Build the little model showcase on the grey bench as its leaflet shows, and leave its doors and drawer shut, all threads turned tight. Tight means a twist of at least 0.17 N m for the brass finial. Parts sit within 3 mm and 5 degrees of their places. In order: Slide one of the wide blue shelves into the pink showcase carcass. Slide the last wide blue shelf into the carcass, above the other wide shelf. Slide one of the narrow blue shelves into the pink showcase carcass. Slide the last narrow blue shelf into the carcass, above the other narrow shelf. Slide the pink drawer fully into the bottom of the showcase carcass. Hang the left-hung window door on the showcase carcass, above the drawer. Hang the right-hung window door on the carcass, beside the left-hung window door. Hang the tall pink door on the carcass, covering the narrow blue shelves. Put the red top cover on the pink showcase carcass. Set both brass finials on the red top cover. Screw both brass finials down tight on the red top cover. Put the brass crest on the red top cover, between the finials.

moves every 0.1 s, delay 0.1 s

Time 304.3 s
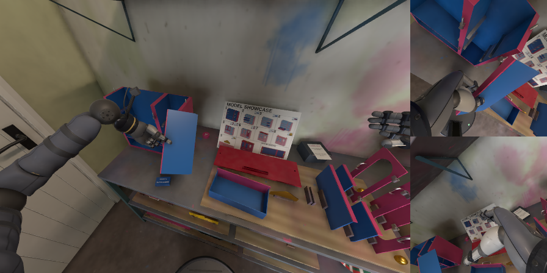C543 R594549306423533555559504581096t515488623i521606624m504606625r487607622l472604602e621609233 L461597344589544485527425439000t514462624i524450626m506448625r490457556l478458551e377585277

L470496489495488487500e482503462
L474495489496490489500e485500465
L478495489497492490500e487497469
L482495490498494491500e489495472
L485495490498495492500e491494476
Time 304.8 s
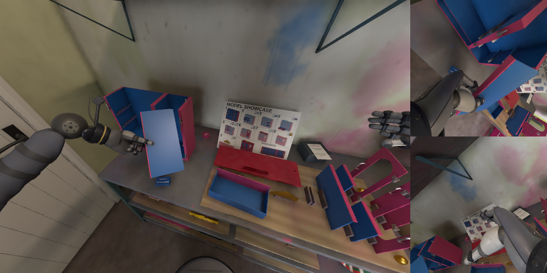C543 R594549306423533555559504581096t515488623i521606624m504606625r487607622l472604602e621609234 L448594339597524499521416449000t514462624i524449626m506448625r490457556l478458551e369584258

L488495492498495493500e493495479
L490495493499496494500e494495482
L492495493499497495500t507466483i493522488e495494485
L494496494499498496500e497497488
L495497495500499496500
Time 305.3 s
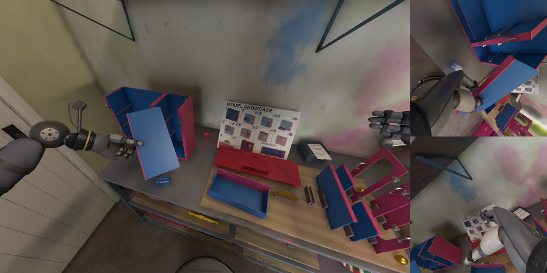C543 R594549306423533555559504581096t515488623i521606624m504606625r487607622l472604602e621609234 L442591336599514506516413453000t515462624i524450625m506448625r490457556l478458551e366581249

L496497496500499497500
L497498497499499497500
L498498498
L499498499
L499499499
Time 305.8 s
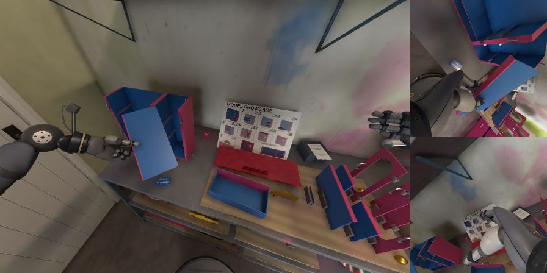C543 R594549306423533555559504581096t515488623i521606624m504606625r487607622l472604602e621609233 L441590334599511507513412454000t515462624i524450625m506449625r490457556l478458551e365581246

hold
hold
hold
L498500502500498499500
L490504511497493498500e502505501
L476511524493485496500e504511503
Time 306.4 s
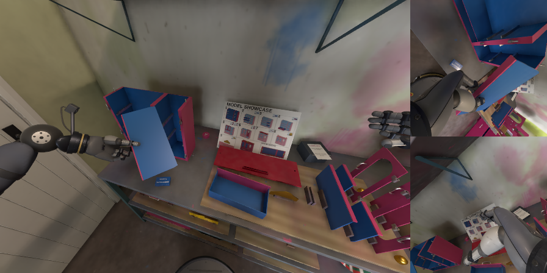C543 R594549306423533555559504581096t515488623i521606624m504606625r487607622l472604602e621609234 L439591336599510511514411456000t515462624i524450625m506449625r490457556l478458551e365581246

L460521536489477493500e506518503
L446535541486470490500e509525500
L436547538485466487500e513532495
L433557528486465484500e517537490
L440559515489469485500t506466482m499514492e518537488
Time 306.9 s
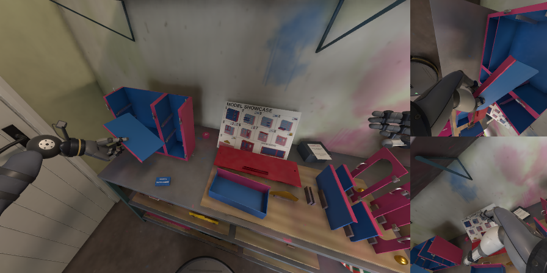C543 R594549306423533555559504581096t515488623i521606624m504606625r487607622l472604602e621609233 L409611357580500560509401487000t515462624i524450625m506449625r490457556l478458551e371596244

L455550505493476488500e516530488
L473532501496485492500e512519492
L488514500e506508496
L497503500500498500500i492523487m502513493e502502499
hold
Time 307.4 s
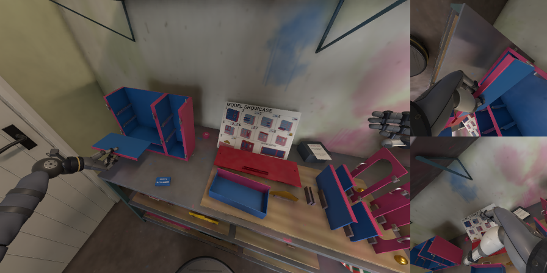C543 R594549306423533555559504581096t515488623i521606624m504606625r487607622l472604602e621609233 L394627359563496577499400496000t515463624i524450625m503450625r490457556l478458551e376605241

hold
hold
hold
L501499502
L502499504
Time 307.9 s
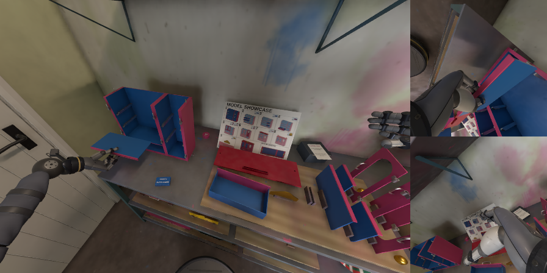C543 R594549306423533555559504581096t515488623i521606624m504606625r487607622l472604602e621609233 L395627360563496578499400496000t516462624i524450625m506449625r490457556l478458551e377605241

L503499507
L504499510t505465482m499512493
L504499511
L504499510
L503499508m497511494
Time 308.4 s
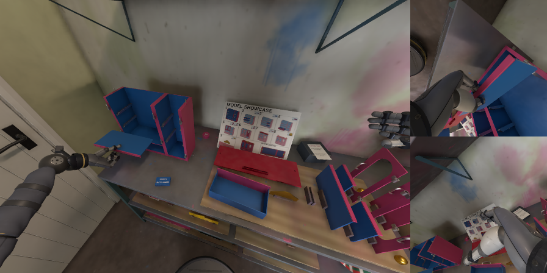C543 R594549306423533555559504581096t515488623i521606624m504606625r487607622l472604602e621609233 L397627365563496578499400496000t516462624i524450625m509449625r490457556l478458551e378606246

L502498506
hold
L500499500
hold
hold
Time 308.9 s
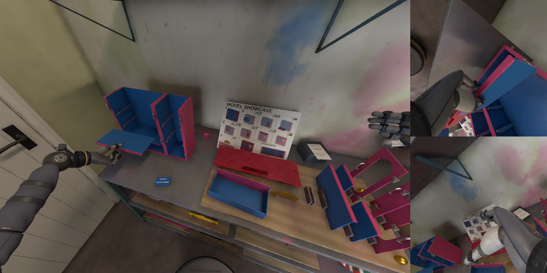C543 R594549306423533555559504581096t515488623i521606624m504606625r487607622l472604602e621609233 L397627366563496578499400496000t516462624i524450625m509449625r490457556l478458551e378606248

L501499500501501499500
L502499501502502497500
L503498501503503496500
L504498501503504495500
L504498501503504495500
L503499501502503496500
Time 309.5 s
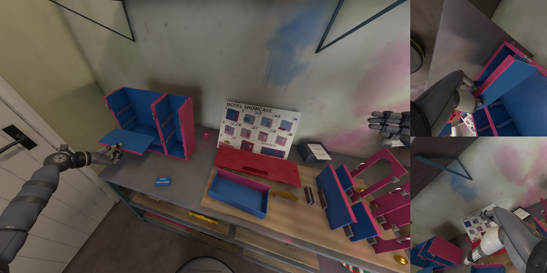C543 R594549306423533555559504581096t515488623i521606624m504606625r487607622l472604602e621609233 L398626367566489574492401492000t516462624i524450625m509449625r490457556l478458551e381609250

L502499500
hold
hold
hold
L501500500501498500500
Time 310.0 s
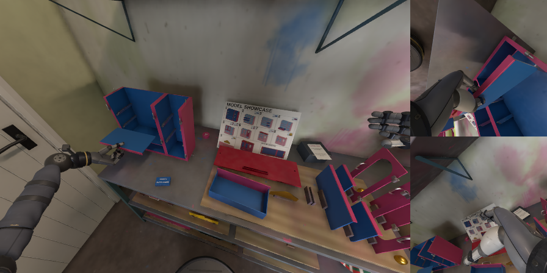C543 R594549306423533555559504581096t515488623i521606624m504606625r487607622l472604602e621609233 L399626367568487573490401492000t516462624i524450625m509449625r490457556l478458551e381609251

L503500501501496500500
L505500503500495500500
L505499506500496500500
L505500509
L505499511
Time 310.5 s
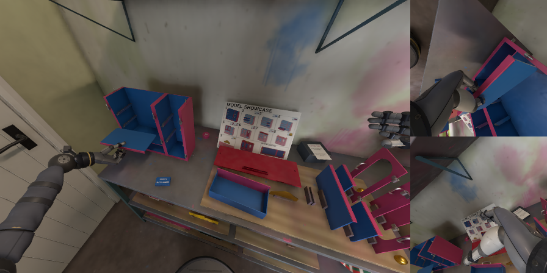C543 R594549306423533555559504581096t515488623i521606624m504606625r487607622l472604602e621609233 L400626369563487577490401491000t516462624i524450625m508449625r490457556l478458551e381610250

L505499509
L505500506500501500500
L503499506500503500500
L501499508501504500500
L501499512501503500500
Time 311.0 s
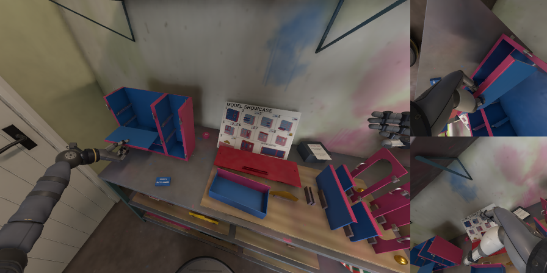C543 R594549306423533555559504581096t515488623i521606624m504606625r487607622l472604602e621609234 L403626374565487575490401491000t516462624i524450625m508449625r490457556l478458551e384610257

L502499517500502500500
L504499521500502500500
L505499524
L508500527500501500500
L509500530
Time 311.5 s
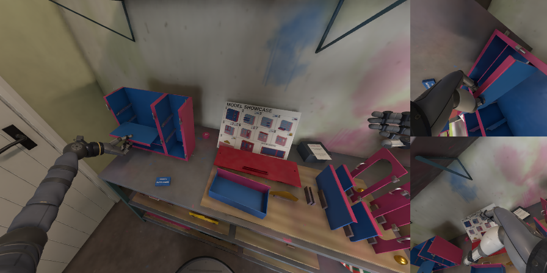C543 R594549306423533555559504581096t515488623i521606624m504606625r487607622l472604602e621609233 L404626384568487572490401491000t516462624i524450625m508449625r490457556l478458551e389609270

L510500531
L510500530t506465482i493522488m496512494
L508500525
L506500518
L504501510m504510495
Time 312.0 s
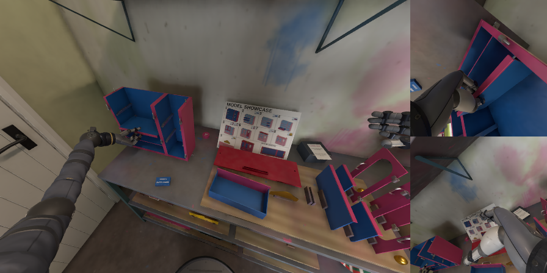C543 R594549306423533555559504581096t515488623i521606624m504606625r487607622l472604602e621609233 L409627400568487572490401491000t515462624i523450625m501449625r490457556l478458551e397605285

L502501506
hold
Li493523487m498512493
hold
hold
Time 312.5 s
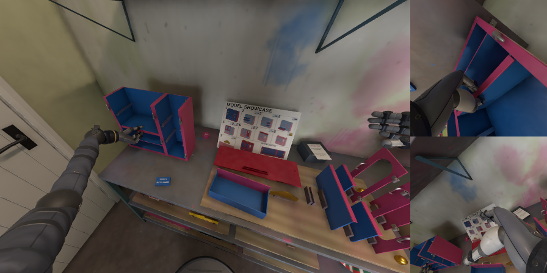C543 R594549306423533555559504581096t515488623i521606624m504606625r487607622l472604602e621609233 L410627402568487572490401492000t515462624i524450625m505449625r490457556l478458551e399604287

hold
Lt506466483m503511495
hold
hold
Lm498512493
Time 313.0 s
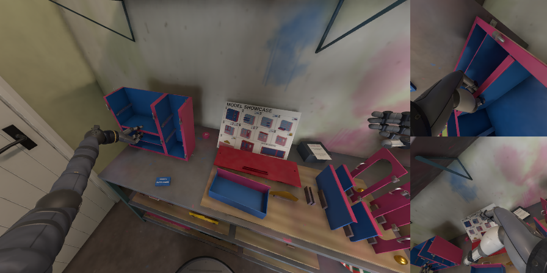C543 R594549306423533555559504581096t515488623i521606624m504606625r487607622l472604602e621609233 L410627402568487572490401492000t516462624i524450625m507449626r490457556l478458551e399604287

hold
hold
Lt503481493i496512495m500506497
Lt501500500i501500500m502500500
Lt500501500i500499500m501498500
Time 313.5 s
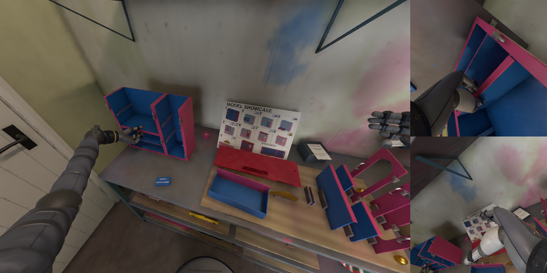C543 R594549306423533555559504581096t515488623i521606624m504606625r487607622l472604602e621609233 L410627402568487572490401492000t515463625i524449626m506449626r490457556l478458551e399604287

Lt500503500i500498500m501497500
Lt500503499i500497499m500497499
Lt500507500i500493499m500490500r500501502l500501501
Lt500514500i500484499m499484500r500503503l501503503
Lt499515500i499479500m499481500r500501505l500501504
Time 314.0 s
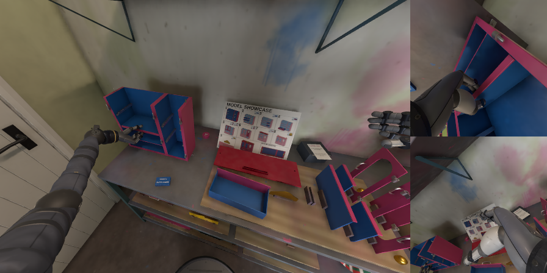C543 R594549306423533555559504581096t515488623i521606624m504606625r487607622l472604602e621609233 L410627402568487572490401491008t516467624i525445625m508443625r490457556l478458551e398604288

Lt499510500i499485501m499488500r500501503l500501503
Lr500500502l500499504
Lt500501500i500499500m500499500r500499504l501501504
Lr500500504l501501504
Lr500500503
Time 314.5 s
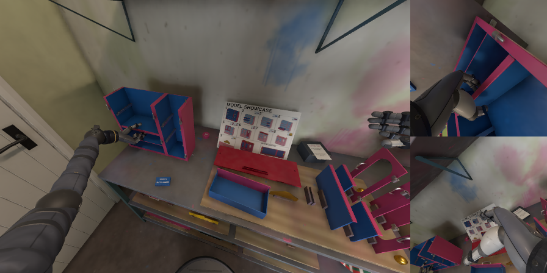C543 R594549306423533555559504581096t515488623i521606624m504606625r487607622l472604602e621609233 L410627402568487572490401491041t515482625i524425626m506425626r490459563l478461558e398604288

hold
L500500498r500501501
L499501496
L497501491r500501501
L495502485
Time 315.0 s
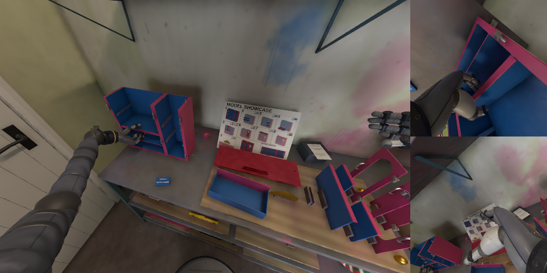C543 R594549306423533555559504581096t515488623i521606624m504606625r487607622l472604602e621609233 L409627400568487572490401491041t515482624i524426625m507425626r490460565l479461560e397605285

L494502478
L495502472501501501500
L501503469502503503500
L509505469503506505500e486508469
L519507470505508507500
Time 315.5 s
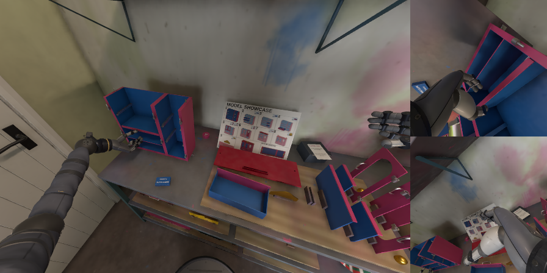C543 R594549306423533555559504581096t515488623i521606624m504606625r487607622l472604602e621609234 L410629386571488569494401489041t515482624i524426625m507425626r490460566l479461560e390611270

L527509470506511509500
L532509472507512510500
L534509473508513510500
L534509475508513511500
L532508477508513511500
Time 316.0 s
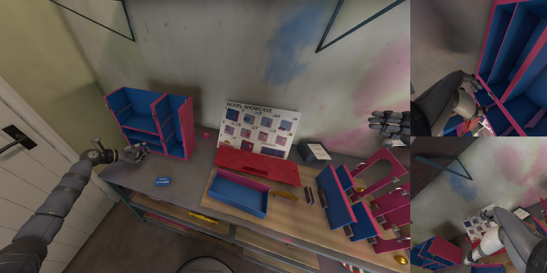C543 R594549306423533555559504581096t515488623i521606624m504606625r487607622l472604602e621609234 L427634370586495551509403476041t515482624i524426625m507425626r490460566l479461560e388614258

L531507480507513511500
L531506483507513511500
L530504485508513511500
L529503487508513510500
L528501490508512510500
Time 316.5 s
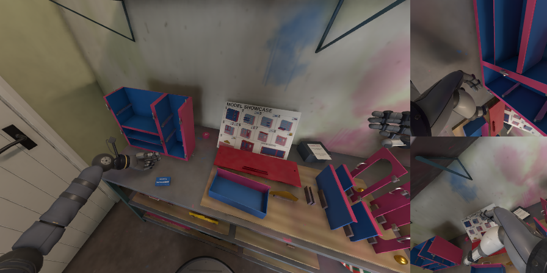C543 R594549306423533555559504581096t515488623i521606624m504606625r487607622l472604602e621609234 L444638359595508529520411459041t515482624i524426625m507425626r490460566l479461560e388616255

L528499493508512511500
L528497494508513511500
L529495494508513511500
L530492493509512510500
L531490491509512510500
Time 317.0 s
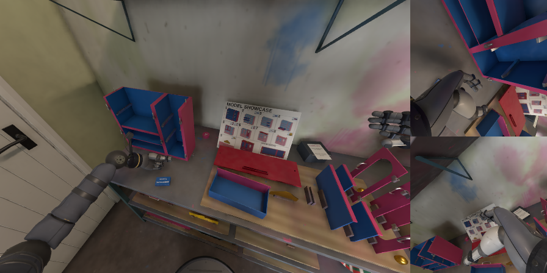C543 R594549306423533555559504581096t515488623i521606624m504606625r487607622l472604602e621609233 L460636355596525509525424440041t515482624i524426625m507425626r490460566l479461560e390616260

L530488489509511510500
L529488488508509509500
L524491488506507507500
L516493491504505504500
L509496495502503502500
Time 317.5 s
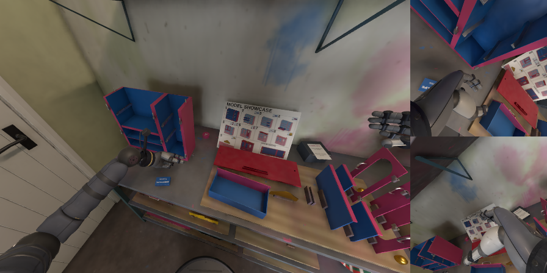C543 R594549306423533555559504581096t515488623i521606624m504606625r487607622l472604602e621609234 L473632349593538499525436427041t515482624i524426625m507425626r490460566l479461560e392616264

L503498498
hold
hold
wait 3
L500501500
hold
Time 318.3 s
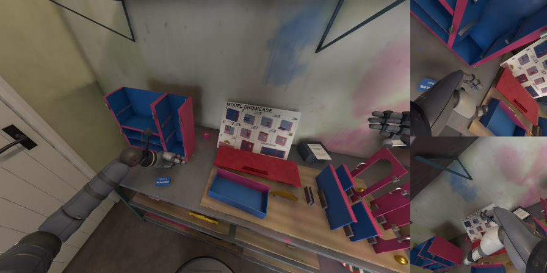C543 R594549306423533555559504581096t515488623i521606624m504606625r487607622l472604602e621609234 L474631348592539497525437426041t515482624i524426625m507425626r490460566l479461560e392616265

hold
hold
B500500497
B500500490
B500500478
R501500499 L501500500 B500500467
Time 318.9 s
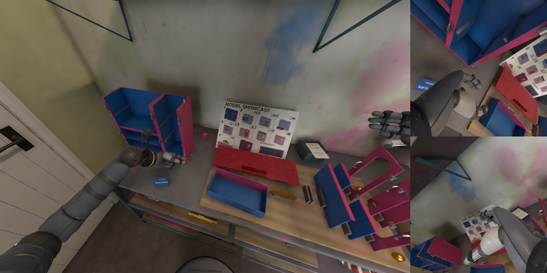C543 R594549306423533555559504581096t515488623i521606624m504606625r487607622l472604602e621609234 L474631348592539497525437426041t515482624i524426625m507425626r490460566l479461560e392616264

B500500456
L502500500500501500500 B500500447
R501500499 B500500439
B500500433
L500499500 B500500428
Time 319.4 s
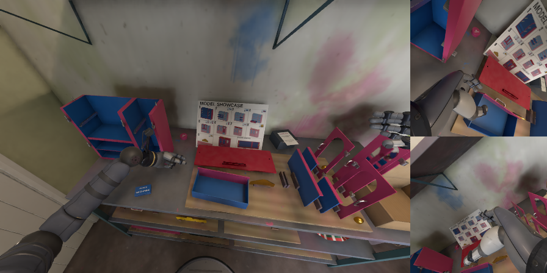C543 R594549306423533555559504581096t515488623i521606624m504606625r487607622l472604602e621609233 L475632348592539497524437426041t515482624i524426625m507425626r490460566l479461560e393616265

B500500424
B500500422
B500500421
R500500499 L500500500 B500500423
B500500426
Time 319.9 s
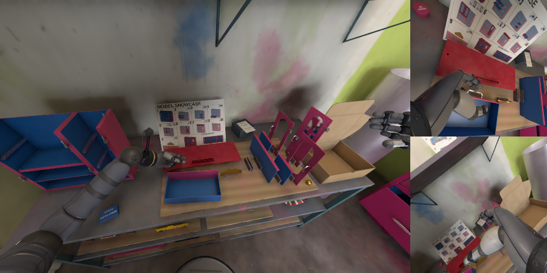C543 R594549306423533555559504581096t515488623i521606624m504606625r487607622l472604602e621609233 L475631348592539497524437426041t515482624i524426625m507425626r490460566l479461560e393616265

B500500431
B500500438
B500500446
R499500501 B500500454
B500500464
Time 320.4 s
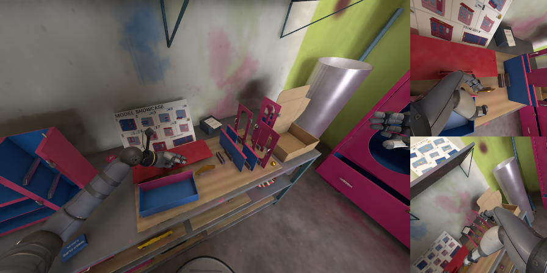C543 R594549306423533555559504581096t515488623i521606624m504606625r487607622l472604602e621609234 L475631348592539497524437426041t515482624i524426625m507425626r490460566l479461560e393616265

L499500500 B500500475
R499499500 L498500500 B500500487
R498499501
hold
L499500500
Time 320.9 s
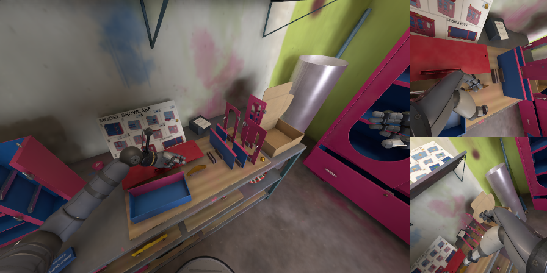C543 R594549306423533555559504581096t515488623i521606624m504606625r487607622l472604602e621609234 L474631348592539497524437426041t515482624i524426625m507425626r490460566l479461560e393616265

hold
hold
L501499501501501501500t500496500i500503500m500503500
L501499502502503502500t501491499i499504500m500505499l500500499
L503498503503505504500t500497500i500503500m500503500l500499500
L504497505505507505500t501490498i499505499m500506498r500500499l500499499
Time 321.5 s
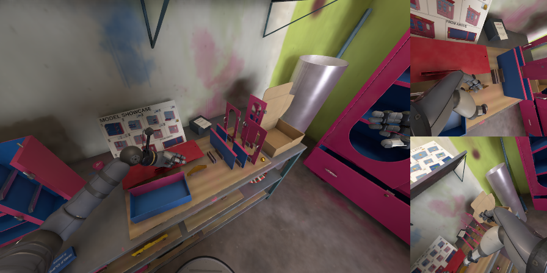C543 R594549306423533555559504581096t515488623i521606624m504606625r487607622l472604602e621609234 L474631349591541495523439424032t515476624i524429625m507429625r490460566l479461559e393615267

L506497506507510507500t500502500i501500500m500499500r500500501l500500501
L507496507508511509500i500499500
L508495508508512510500r500500501
L508494508509513510500
L508495507509513509500
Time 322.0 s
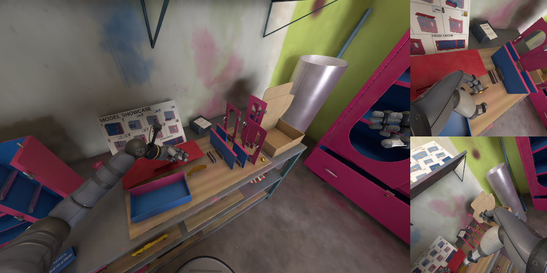C543 R594549306423533555559504581096t515488623i521606624m504606625r487607622l472604602e621609234 L478630352581556484515453413033t515477624i524429625m507429625r490460566l478461560e396612276

L508495507509513509500
L508494506509513510500
L508494506510513510500
L508494506510513510500
L508494505509513509500
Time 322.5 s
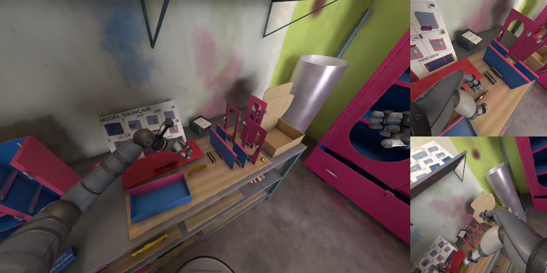C543 R594549306423533555559504581096t515488623i521606624m504606625r487607622l472604602e621609234 L481627355565573477499471404033t515477624i524429625m507428625r490460566l478461560e399608284

L508493504509513509500
L508493504510512510500
L509494504510512510500
L510494503509513509500
L510494504509513509500
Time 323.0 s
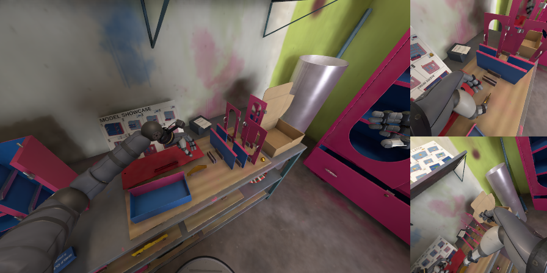C543 R594549306423533555559504581096t515488623i521606624m504606625r487607622l472604602e621609234 L485625358544587478479486403033t515477624i524429625m507428625r490460566l478461560e403604292

L510494504510512510500
L511495503510512510500
L512495504510513509500
L513496505510513509500
L514497505510513510500
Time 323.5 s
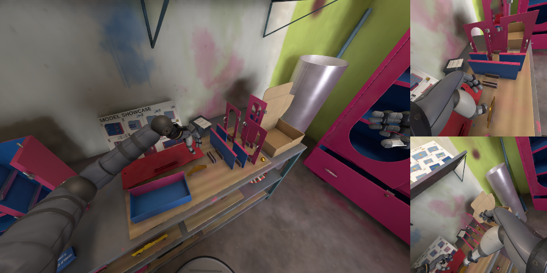C543 R594549306423533555559504581096t515488623i521606624m504606625r487607622l472604602e621609234 L491622360523596487458498409033t515477624i524429625m507428625r490460566l478461560e408599298

L515498506510512510500
L517498507510512509500
L519500509510512509500
L520502511510512510500
L523503513510512510500
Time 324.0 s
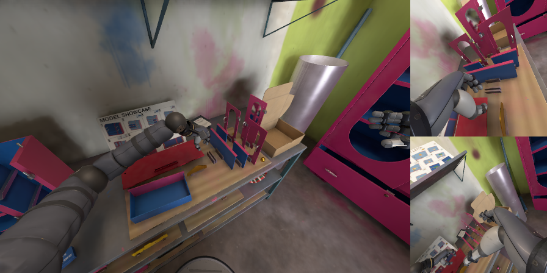C543 R594549306423533555559504581096t515488623i521606624m504606625r487607622l472604602e621609234 L499622365504600502437504422033t515477624i524429625m507428625r490460566l478461560e417595305

L525505515510512510500
L527507517510512510500
L528508518510512510500
L529509519510511509500
L529509520510511509500
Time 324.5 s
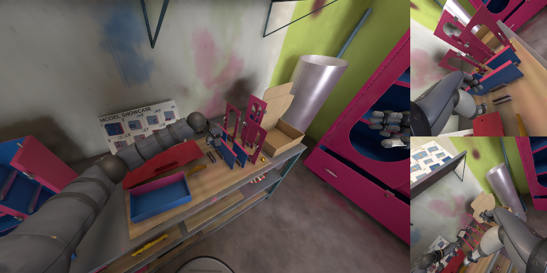C543 R594549306423533555559504581096t515488623i521606624m504606625r487607622l472604602e621609234 L513625375487597522421503439033t515477624i524429625m507428625r490460566l478461560e433591311

L526509518509509508500
L521507515507507506500
L514506511505505504500
L509503507503503502500
L504501503502502501500
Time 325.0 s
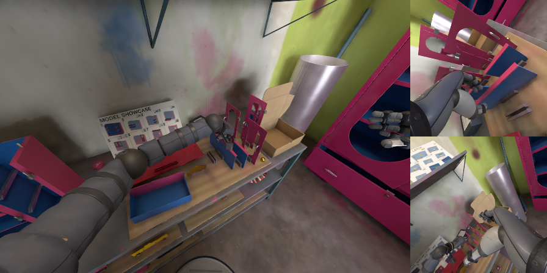C543 R594549306423533555559504581096t515488623i521606624m504606625r487607622l472604602e621609233 L523629383480591536413500451033t515477624i524429625m507428625r490460566l478461560e444589313

L501500500501501500500
hold
hold
L499503501
L499508502
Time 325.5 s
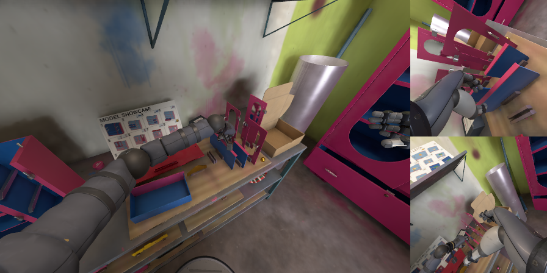C543 R594549306423533555559504581096t515488623i521606624m504606625r487607622l472604602e621609234 L525629384480591537412500452033t515477624i524429625m507428625r490460566l478461560e446589313

L499514502
L498518503e500504498
L498519503500500499500
L497518503
L498514502
